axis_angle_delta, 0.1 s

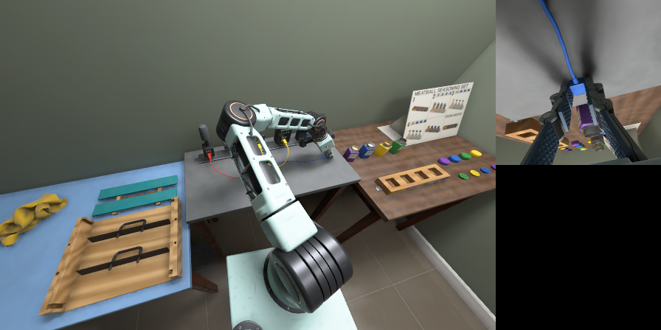R 495 -382 24, 4 -58 -82, 100 7 0, 20. Camera -5 122 640, 63 -11 -77, -17 -99 0

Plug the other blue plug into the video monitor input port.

position: 0.0 0.0 1.3; rotation: 0.28 -0.08 0.96 0.8; gripper: 0.0
